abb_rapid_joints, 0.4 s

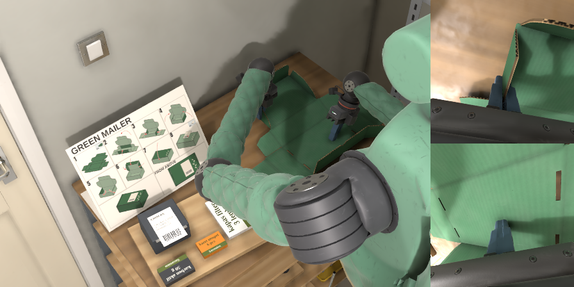R joints 8 21 -8 92 47 -96 2, 662 -292 15, -7 41 -91, 14 -90 -41, 0. L joints 48 3 -62 61 40 -85 57, 846 -115 62, 3 0 -100, 16 -99 0, 3. Torso joints 917. Base. Camera -336 614 1515, 60 -28 -75, -49 -87 -7
T_ROB_R: MoveAbsJ [7.6,21.3,-8.2,91.8,46.7,-95.9,1.9], vmax, fine, tool0;
T_ROB_R: g_MoveTo 0.0;
T_ROB_L: MoveAbsJ [47.6,3.1,-62.4,60.5,40.4,-85.0,57.4], vmax, fine, tool0;
T_ROB_L: g_MoveTo 2.9;
Set_torso [916.8];
Set_base [0.0,0.0,0.0];

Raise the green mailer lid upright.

T_ROB_R: MoveAbsJ [7.5,21.1,-8.5,90.9,46.0,-94.9,1.6], vmax, fine, tool0;
T_ROB_R: g_MoveTo 0.1;
T_ROB_L: MoveAbsJ [46.1,5.2,-62.0,69.6,41.6,-90.9,61.5], vmax, fine, tool0;
T_ROB_L: g_MoveTo 0.3;
Set_torso [916.0];
Set_base [0.1,0.0,0.0];
